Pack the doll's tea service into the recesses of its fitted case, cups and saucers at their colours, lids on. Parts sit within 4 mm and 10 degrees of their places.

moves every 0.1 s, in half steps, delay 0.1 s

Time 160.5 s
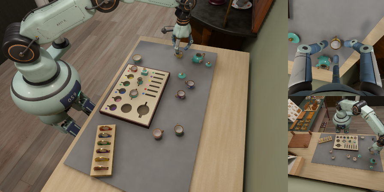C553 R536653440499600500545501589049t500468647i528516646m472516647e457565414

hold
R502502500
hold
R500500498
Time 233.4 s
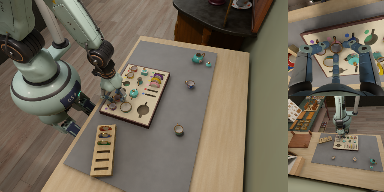C553 R455656366501600500588499547041t500471647i525514646m475514647e419515376

R495452463500478502500t500505500i492495500m504498500
R490456437500464502500t500510500
R486468412500448502500t500505500i496498500m504497500
R483484396498438502500t500505500i497498500m504497500
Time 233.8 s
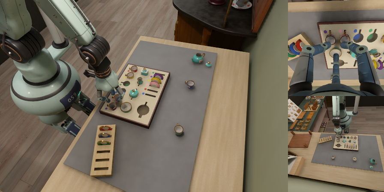C553 R454647358500600500580500560032t500476647i520511646m478513647e410511375

R482496390496434502500m504497500
R480500386496432504500t500501499m502499499
R480502388496432502500t500505498i494497497m506497497
R481504394496434502500t500502499i497499499m503499499
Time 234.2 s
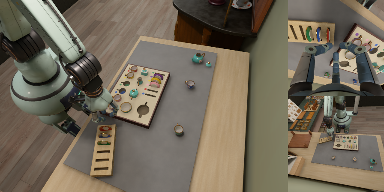C553 R449644331499600498536502593023t500481646i517509646m482510646e409512367

R486508412496446502500t500505499i494497498m506497498
R488516435496460500500t500507497i492495496m509495496
R493518463496478500500t500507497i491495496m509495496
R497516484498490500500t500495502i506503503m495503503
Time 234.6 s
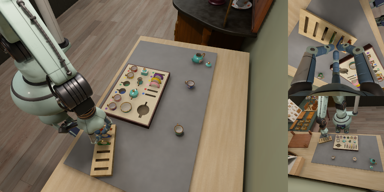C553 R446647314500600496501504600006t500488643i509505643m490506643e410516358

R500510496
Rt500493503i508505504
hold
hold
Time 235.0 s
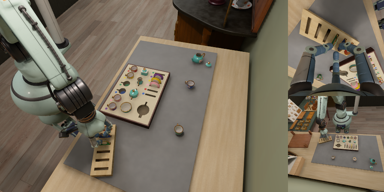C553 R446648313500600496499504600021t500482646i516509647m484509646e411517356

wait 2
R500508500
R500516498498498500500
R500522498
R500524500
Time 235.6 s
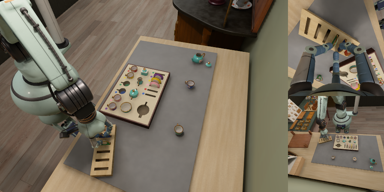C553 R446650313500600495498505600021t500481647i516509647m484510646e412518356

R500524502
R500522500t500505500i495497500m504498500
R500514500
R500506500t500505500i495497500m504497500
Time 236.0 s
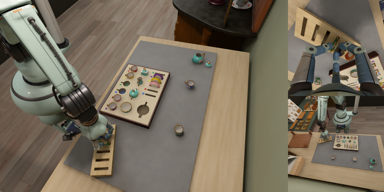C553 R446655313500600495498505600020t500482647i515509647m484509647e414521353

R500502500t500505500i495497500m504497500
Rt500505500i495497500m504497500
Rt500503500i495497499m504497500
Rt500502499i496497498m503498499
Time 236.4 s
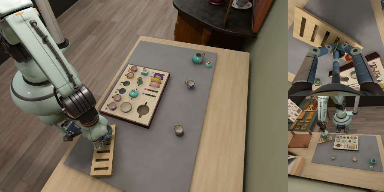C553 R446656313500600495498505600008t500488647i509506648m489506647e415521353

Rt500506496i492494494m507496495
Rt500511494i488492492m511493492
Rt500512494i489492492m511493493
R500494500i490492493m509493494
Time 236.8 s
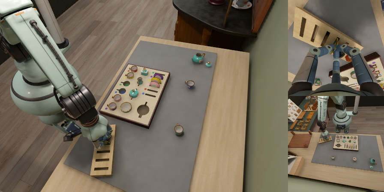C553 R446656313500600495498505600002t500489646i506505646m493505645e415521353

R500484500i490491493
R500472500
R500464500m508492494
R502458502
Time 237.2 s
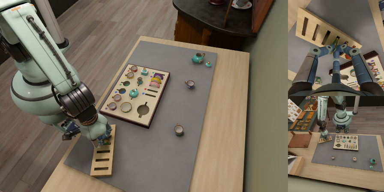C553 R446653313500600495498505600001t500490646i506505646m493505645e413519355

R504456504500504500500
R511456515500518500500i489492492m510493493
R521460530502536500500
R536470549502560502500
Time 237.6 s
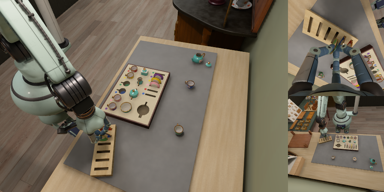C553 R446644314500600494501506600001t500490646i506505646m493505645e409515360

R546480566500578502500
R553490577500588500500
R557498579502594500500
R559500582502598498500
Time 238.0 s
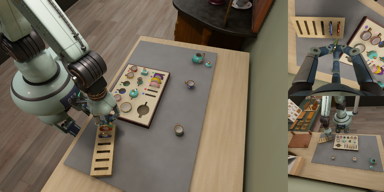C553 R454638326497600495547505588001t500490646i505505645m493505645e410513367

R555500579500596498500
R557500581500598498500
R557502581502598498500
R555502581502596498500
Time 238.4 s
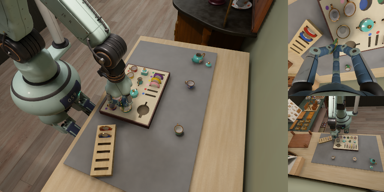C553 R469638346496600498596504527001t500490646i505505645m493505645e415514372

R557500581500598498500
R557500583500598500500
R557502581500596500500
R557500581498596498500
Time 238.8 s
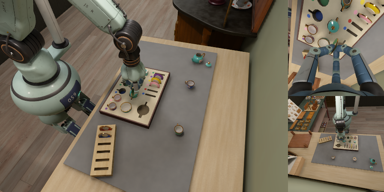C553 R481638364497600501590503457001t500490646i505505645m493505645e421516377

R555500579498596498500
R557500581498596498500
R555502579498596498500
R553502577498594498500
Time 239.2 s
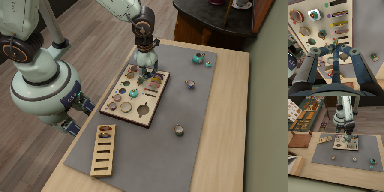C553 R493638382499600501539501408001t500490646i505505645m493505645e428520384

R552502573500588500500
R543514562500572500500
R530526545500552498500
R516536524500530498500
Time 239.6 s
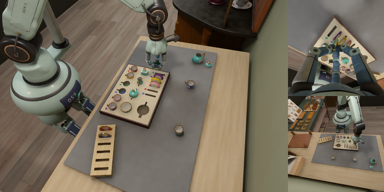C553 R504640398499600501477500403001t500490646i505505645m493505645e435526391

R505538509500512500500
R502532502500504500500
R500524500
hold
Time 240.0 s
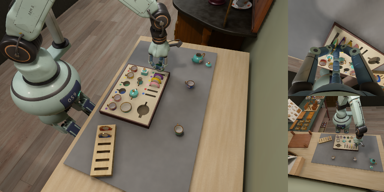C553 R506646401499600500463500407001t500490646i505505645m493505645e439530393

hold
R500500500
hold
hold
hold
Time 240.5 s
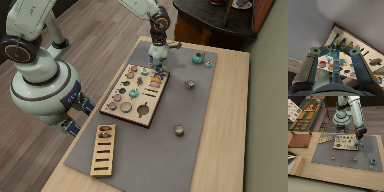C553 R506649401500600501463500407001t500490646i505505645m493505645e440531393

R502502498
R504506496502500498500
R504508496504500496500
R502510498
R500510500
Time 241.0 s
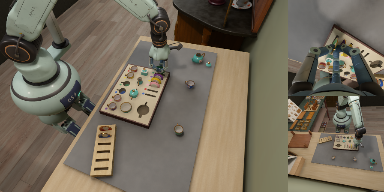C553 R507650400502600502463503407001t500490646i505505645m493505645e440531392

R500510502
R502510502
R502510502
R502510502
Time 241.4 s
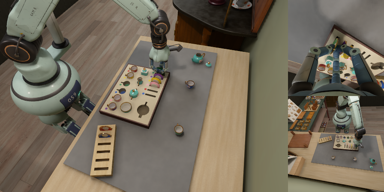C553 R507652401501600502463503407001t500490646i505505645m493505645e441533392

R500510502
R500510500
R500510500
R500510500
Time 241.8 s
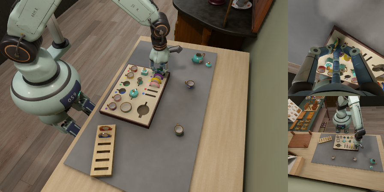C553 R507654401502600502463503407001t500490646i505505645m493505645e442534392

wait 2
Rt500509495i490493493m509494494
Rt500504498i495497497m504497498
Rt500499500i501500500m499500500
Rt500498500i502501500m498501500
Rt500496500i504502500m496502500
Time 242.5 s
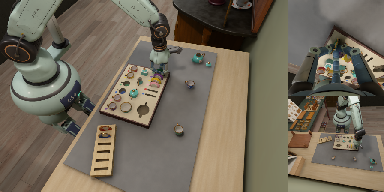C553 R507656401502600502463503407003t500489646i506505646m493506645e443534392

Rt500496500i504502500m496502500
hold
Ri504501501
Ri504501501m498500501
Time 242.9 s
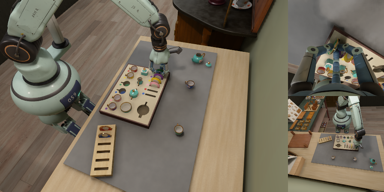C553 R507656401502600502463503407012t500484647i510507646m489508645e443534392

Rm498500501
Rt500499500m498501501
Ri501500500m498501501
Ri501500500
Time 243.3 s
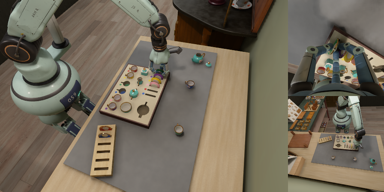C553 R507656401502600502463503407016t500484647i513508647m487508646e443534392

hold
R500496500
R502490502
R502480504
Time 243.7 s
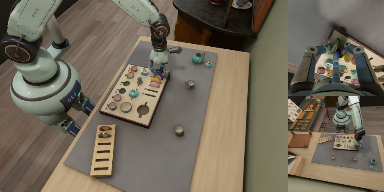C553 R507655401502600502463503407017t500483647i514508647m486509647e443534392

R502470502500498500500
R502466500500492500500
R506466497500482500500
R510474495500466500500t500489500i510505500m490505500
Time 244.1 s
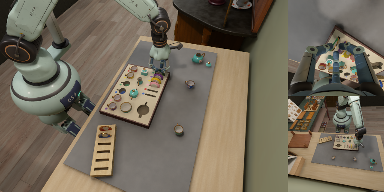C553 R508650401502600502465503407018t500483647i514508647m486509647e440532392

R517486491500444500500t500485500i514508500m486507500
R523496488500424500500
R527500486500412500500i506504500m494504500
R529500487500408500500
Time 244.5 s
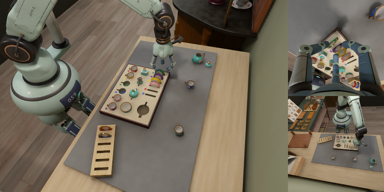C553 R511646400501600502504502400043t500470647i526515647m475514647e441532391

R529500485500406500500
R529502485500406500500
R529500487500406498500
R527500486500406498500
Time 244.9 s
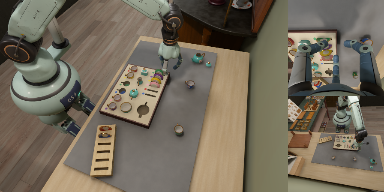C553 R518646396499600502568502427048t500468647i527516647m473516647e445537391

R529500487500406500500
R529502487500406500500
R529500485500404498500
R527500484502408498500
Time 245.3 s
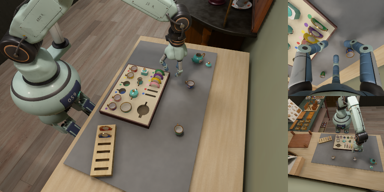C553 R524646393498600500599502489048t500468647i527516647m473516647e449542390

R527500486502408500500
R529502487500406498500
R529500487500406498500
R527500486500406498500
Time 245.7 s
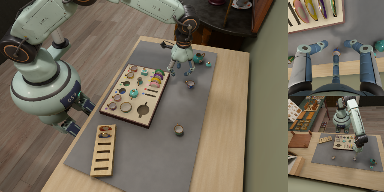C553 R530646390499600500583501555048t500468647i527516647m473516647e452547389

R527500486502406498500
R529500485502406498500
R529500485500406498500
R527504484500408498500
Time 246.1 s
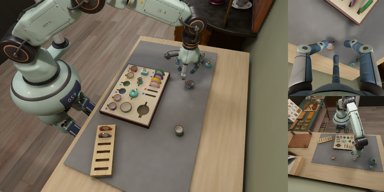C553 R536646387500600500527500596048t500468647i527516647m473516647e455553387

R524514484500414500500
R521522486502424500500
R517532491502446500500
R510534495500468498500
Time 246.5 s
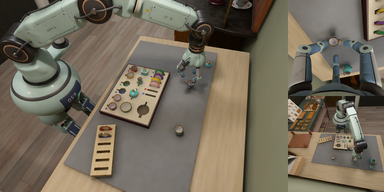C553 R541648384500600500470500595048t500468647i527516647m473516647e459561386

R504528498500486498500
R500518498500496500500
hold
R500502500
